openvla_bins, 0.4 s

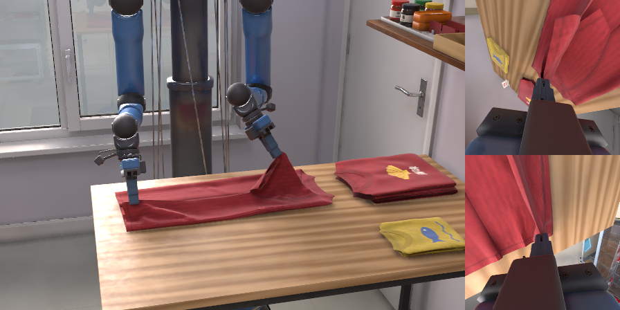R -295 136 1910, 12 99 -4, 25 -7 -97, 2. L 139 -6 2047, 54 84 6, -40 19 90, 2. Base. Camera 944, 1 -92 -39

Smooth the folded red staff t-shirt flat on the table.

134 126 105 140 126 133 0 139 117 84 142 160 125 0 128 128 128
